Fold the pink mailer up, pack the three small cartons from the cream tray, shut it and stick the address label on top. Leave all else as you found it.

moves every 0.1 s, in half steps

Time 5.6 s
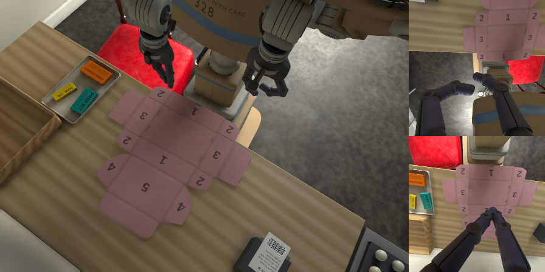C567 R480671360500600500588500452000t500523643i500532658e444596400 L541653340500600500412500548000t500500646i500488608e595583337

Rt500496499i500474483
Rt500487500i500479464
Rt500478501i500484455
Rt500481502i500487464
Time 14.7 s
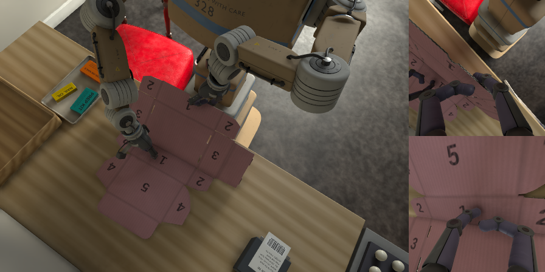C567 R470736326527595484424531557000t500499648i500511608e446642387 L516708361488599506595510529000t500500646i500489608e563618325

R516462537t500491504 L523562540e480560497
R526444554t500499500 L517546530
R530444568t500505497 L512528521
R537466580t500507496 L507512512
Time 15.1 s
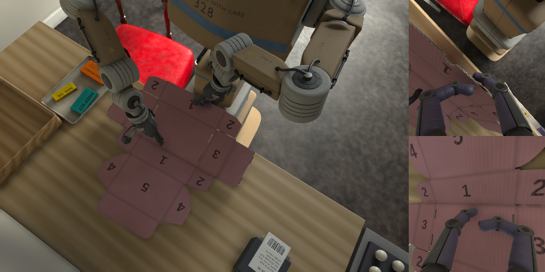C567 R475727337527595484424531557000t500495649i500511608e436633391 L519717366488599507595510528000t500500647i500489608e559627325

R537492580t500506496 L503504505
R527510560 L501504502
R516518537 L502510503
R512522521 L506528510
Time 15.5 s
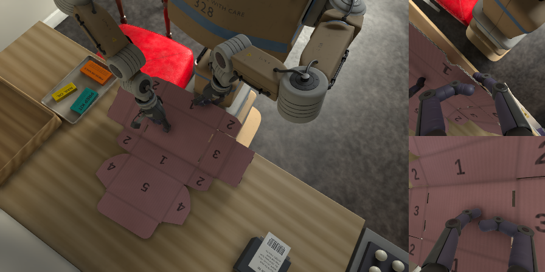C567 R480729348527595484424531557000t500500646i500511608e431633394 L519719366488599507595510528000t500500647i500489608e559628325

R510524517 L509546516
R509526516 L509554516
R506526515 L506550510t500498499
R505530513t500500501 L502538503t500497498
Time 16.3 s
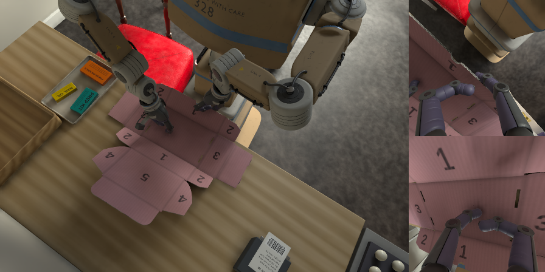C567 R482737350528595484424532557000t500502645i500511608e431639394 L520731368488599507595510528000t500502647i500489608e557640325

Lt500495498
Rt500498503
Rt500497503 Lt500495498
L499494498
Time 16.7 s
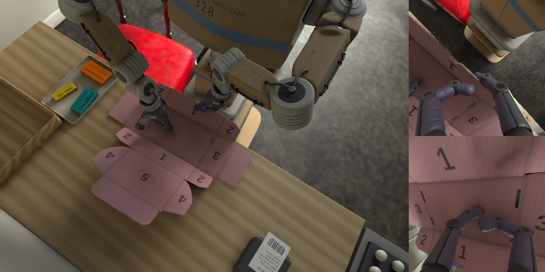C567 R482737350527595483424532557000t500502645i500511608e431639394 L520731368488599507595510528000t500501647i500489608e557639325

L495482487500502500500
L491470473500504500500t500495497
Rt500496504 L485468462500504500500
R499518507 L480474456
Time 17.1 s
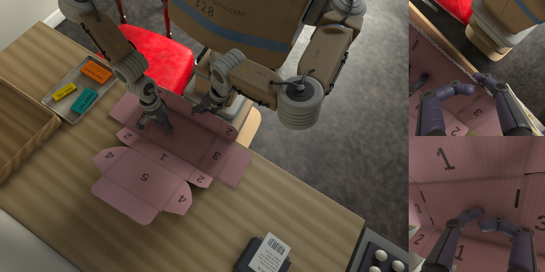C567 R482737350527595483424532557000t500501645i500511608e431639394 L518727362488599507596510526000t500500646i500489608e560636324

L475482452e510480494
L475492452e508484498
Rt500495504 L475504452
L478510457
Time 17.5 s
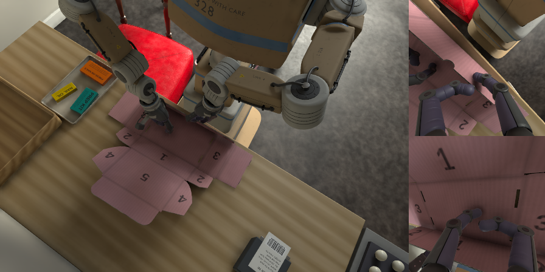C567 R482737350527595483424532557000t500501645i500511608e431639394 L512726353488599508596509526000t500500646i500489608e561633323

L484512468
Rt500494504 L494508481498502501500
L504502495497514506500
Rt500494505 L516496504495528512500t500496499
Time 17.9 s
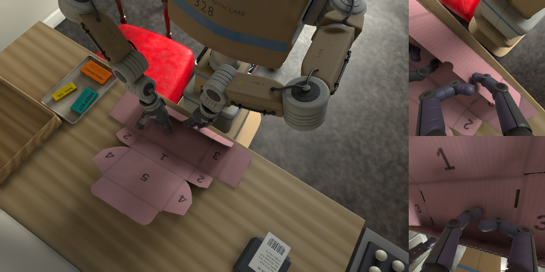C567 R482737350527595484424532557000t500501645i500511608e431639394 L512727351486599508597512520000t500498645i500489608e562634322

Rt500494505 L532492512495536515500t500497499
Rt500493505 L546494513496536514500t500499500
L555498515496536514500t500501501
L560504512496536514500t500503502
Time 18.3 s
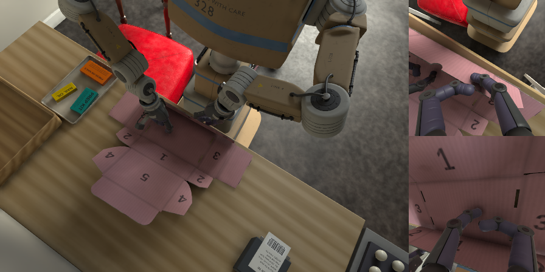C567 R482736350527595484424532557000t500501646i500511608e431638394 L520727353478597509597522495000t500496644i500489608e572634318

L561508509498536513500t500503502
Rt500492504 L559510503499536514500t500503502e580512487
L562514495497536515500t500503501
L564516487497536515500
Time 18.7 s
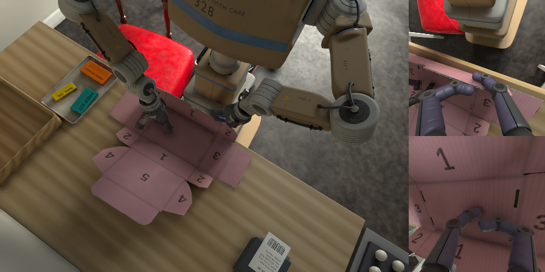C567 R482737350527595484424532557000t500501646i500511608e431638394 L532729353471595514590532471000t500499646i500489608e589637315

Rt500492505 L560514480498536513500
L551510473498534513500
L531502473498522508500
Rt500491505 L510494473
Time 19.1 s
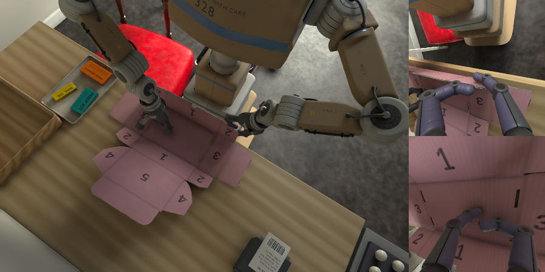C567 R482737350527595484424532557000t500501645i500511608e431638394 L541731348467593519580538454000t500500646i500489608e607639316

L488486470
L472482467
L459480468
Rt500491505 L448480474
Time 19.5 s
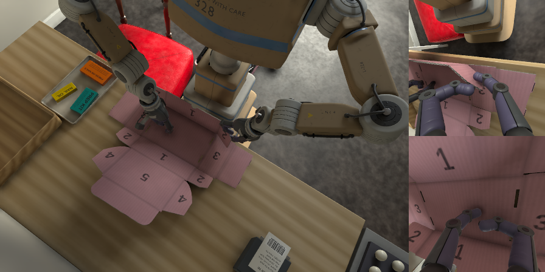C567 R482737350527595484424531557000t500501646i500511608e431638394 L535728341468593519580538453000t500501647i500489608e605637316

L440484488t500499499
L436488502e438492496
L439496519t500498499e433498499
L446502531e436502502
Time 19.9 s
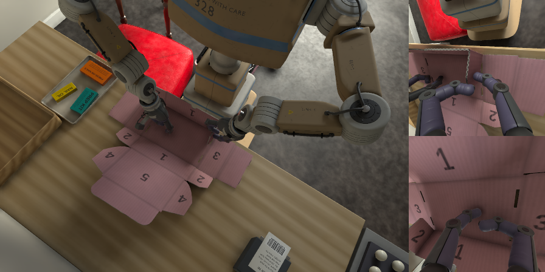C567 R482737350527595484424532557000t500501645i500511608e431638394 L523727342468593519580537453000t500501646i500489608e593635315

L459508542
L471512546
Rt500491505 L485514550
L494514547
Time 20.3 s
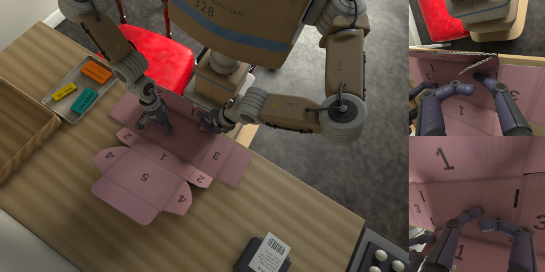C567 R482737350527595484424532557000t500500646i500511608e431638394 L517730351468593519580537453000t500500646i500489608e583638316

L499508531
L501502511t500499500
L503492482
L507482459
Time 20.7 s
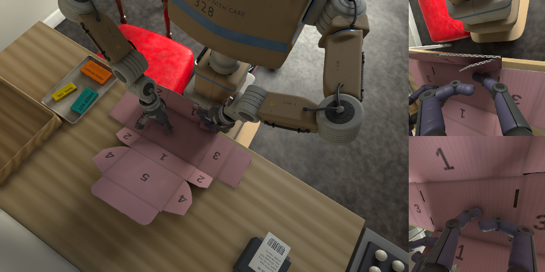C567 R482737350527595484424532557000t500500646i500511608e431639394 L517730351468593519580537453000t500499646i500489608e583639316

L520478447
Rt500492505 L537480444t500501500
L558488456
L566494467
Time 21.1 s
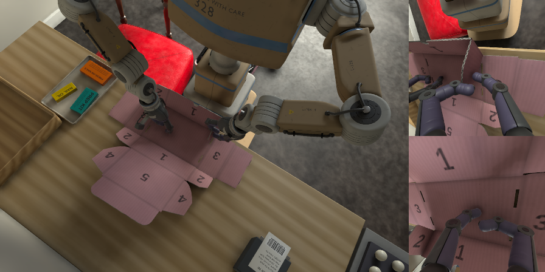C567 R482737350527595484424532557000t500500646i500511608e431638394 L526727341467593519580538453000t500499646i500489608e594636315

L546498483
L519498496
Le496494500
hold
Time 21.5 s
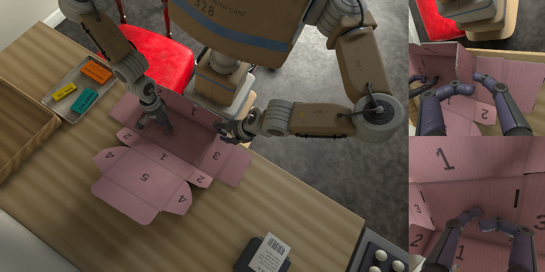C567 R482737350527595484424531557000t500501646i500511608e431638394 L530726339467593519580538453000t500499646i500489608e600636315

hold
hold
hold
L500496500
L500494500
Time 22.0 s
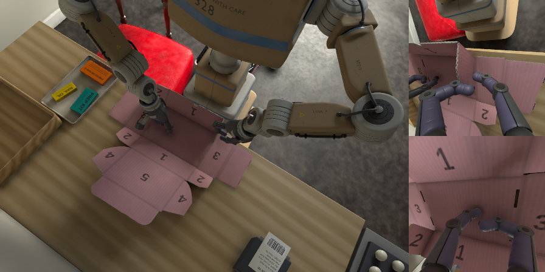C567 R482737350527595484424532557000t500501646i500511608e431638394 L530727340468593519580537453000t500499646i500489608e600635315

hold
Rt500491504
L499498503
hold
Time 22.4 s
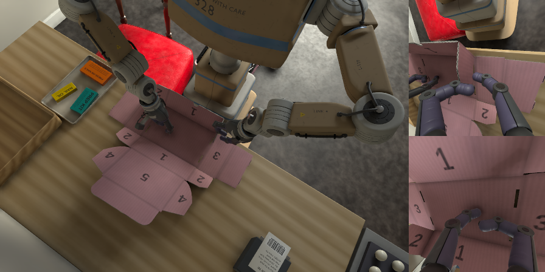C567 R482737350527595484424531557000t500500645i500511608e431638394 L530726339468593519580538453000t500499646i500489608e600635315

Rt500492505 L496500481
L491502443
L485504414
Rt500493505 L482506404
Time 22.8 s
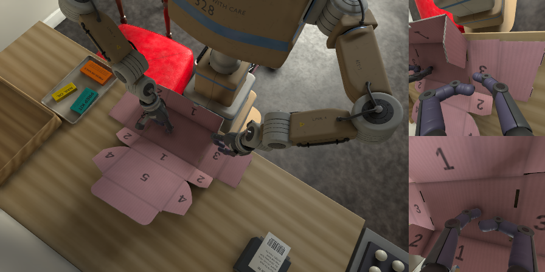C567 R482737350527595484424532557000t500500645i500511608e431638394 L528727327468593519580538453000t500499646i500489608e599635315

L482506404
L483506406
L483506406e452500500
L482506404
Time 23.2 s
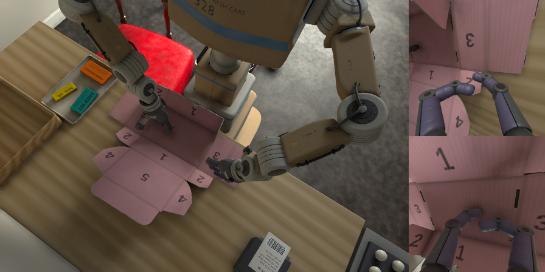C567 R482737350527595484424532557000t500501645i500511608e431638394 L524729307468593520580538453000t500500646i500489608e592635315

L480510417
L478522437
L474528466
Rt500493506 L467528491
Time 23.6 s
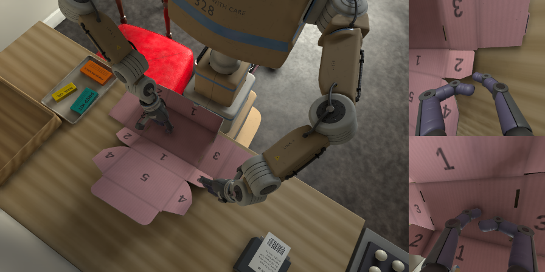C567 R482737350527595484424532557000t500501645i500511608e431638394 L519734296468593520580538453000t500500646i500489608e580640317

L462518510
Rt500493505 L459508521
Rt500492505 L470494524
L494486522
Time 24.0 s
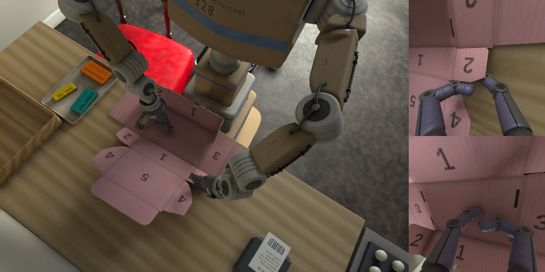C567 R482737350527595484424532557000t500501646i500511608e431638394 L513735299468593519580537453000t500500646i500489608e574642319

L513474523
L516464528
L508458534
Rt500492505 L499456542
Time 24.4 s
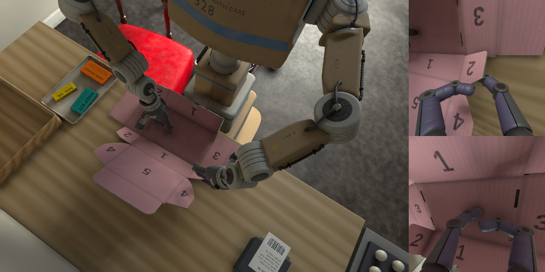C567 R482737350527595484424532557000t500501646i500511608e431638394 L515728305467593518580537453000t500501646i500489608e581637316

L484460548
Rt500491505 L469468550t500499500
L459482549e471492505
L453496543e459498509
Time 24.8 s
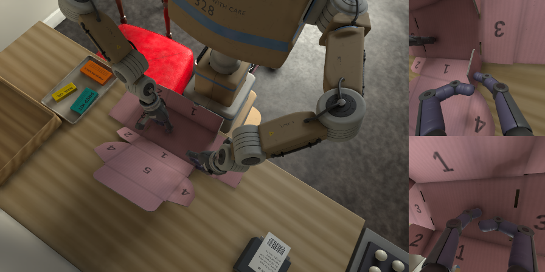C567 R482737350527595484424532557000t500501646i500511608e431638394 L508723314468593518580537453000t500501647i500489608e580634316

L452510537
L452522525t500498499
L460530514
L465534504
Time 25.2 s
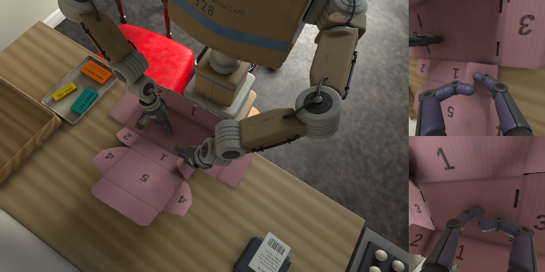C567 R482737350527595484424532557000t500501646i500511608e431638394 L499728318468593519580537453000t500500646i500489608e571637319

L474526499
Rt500491504 L487514501
L505494501
L524474502
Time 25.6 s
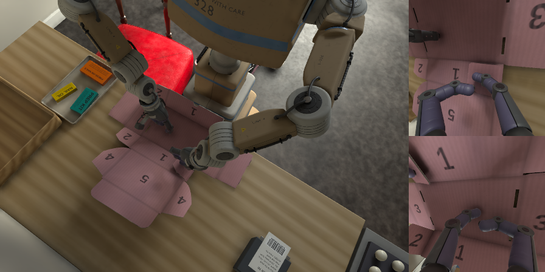C567 R482737350527595484424532557000t500500645i500511608e431638394 L497730318468593519580537453000t500499646i500489608e567640321

Rt500492504 L542460497
Rt500493504 L554460485t500501500
Rt500493505 L559472471
L562486455
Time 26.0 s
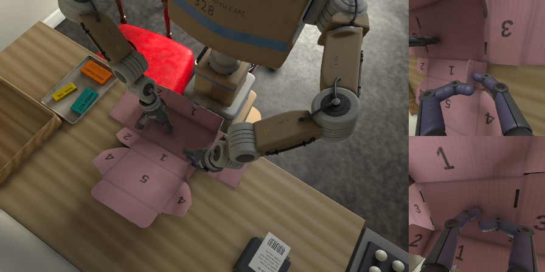C567 R482737350527595484424532557000t500500645i500511608e431638394 L508724314467593518580538453000t500500646i500489608e578635317

L549496461
Rt500493505 L527498478
L507498496
hold
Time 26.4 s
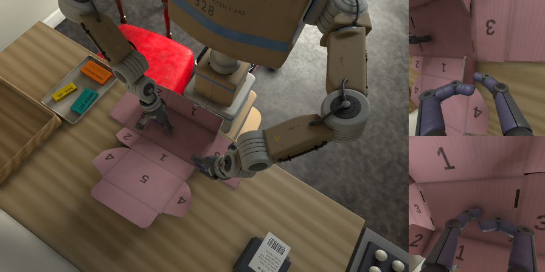C567 R482737350527595484424532557000t500500645i500511608e431638394 L513724310467593519580538453000t500500646i500489608e582634316

hold
Rt500493505
R501514506 L507498501
R500492496503502501500 L538492499e532488496
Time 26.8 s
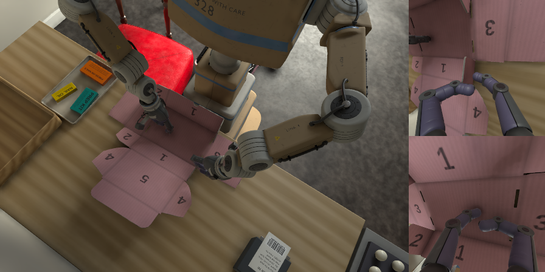C567 R482737350527595484424532557000t500500645i500511608e431638394 L513724310468593519580538453000t500500646i500489608e583634316

R495470480503504501500 L575486494e566480495
R482456448t500496503 L597480493
R463456427500502500500t500504498 L604482496
R450482416t500506497 L599488504
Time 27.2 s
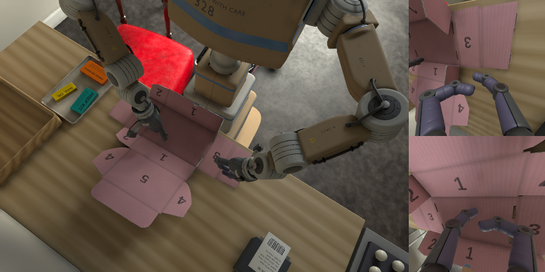C567 R478730340527595485425530559000t500495650i500511608e434634392 L531721308467593518580538453000t500500646i500489608e600630315

R450510420t500505497 L592494512
R464524445 L591504526
R482524473t500501499 L587512540
R493522492 L585518548e576508524
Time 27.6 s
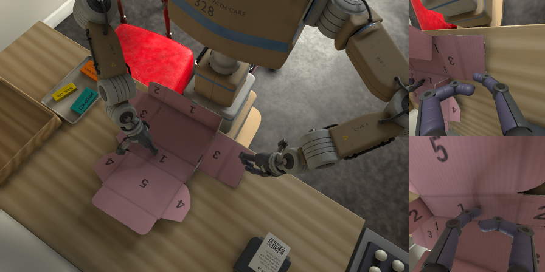C567 R470734328527595485425531559000t500500646i500511608e442639388 L552722313467593518580538453000t500500646i500489608e618631319

R497516499 L576522549e565510525
R505490513 L548534540e535516512
R512464530 L520544530
R522448550 L489532525
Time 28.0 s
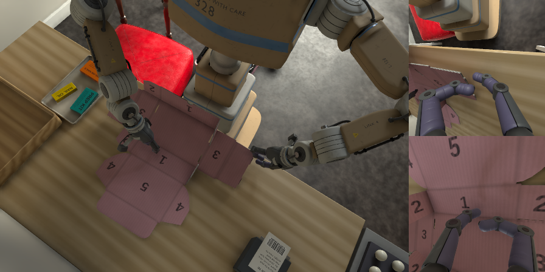C567 R472733330527595484425531559000t500500646i500511608e440638389 L560729320467593519580538453000t500500646i500489608e627634322

R529452567 L470512524
R538476579 L466498522
R541500585 L470496520
R531514563 L480492514
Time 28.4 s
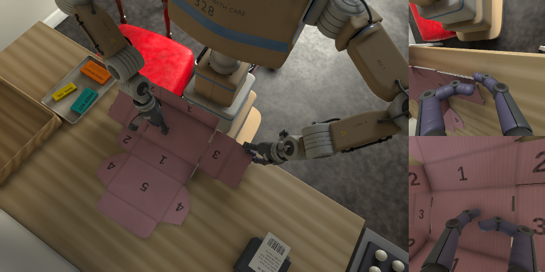C567 R480728346526595484425531559000t500500646i500511608e431633394 L554731324468593519580537453000t500500646i500489608e622635321

R518518536 L486490508
R511520519 L490488506
R508522514 L489484509
R505522513 L479464512
